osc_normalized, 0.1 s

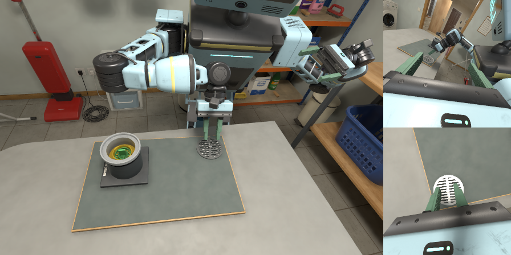R 467 -92 85, 46 1 -89, 3 -100 0, 31. L 311 242 279, 27 -96 -7, -92 -28 26, 110. Base. Camera 893 -223 590, -67 9 -73, 5 100 8

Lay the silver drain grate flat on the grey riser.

[0.001, 0.000, -0.013, 0.000, 0.000, 0.000, 0.44, 0.000, 0.000, 0.000, 0.000, 0.000, 0.000, -1.00, 0.000, 0.000, 0.000]
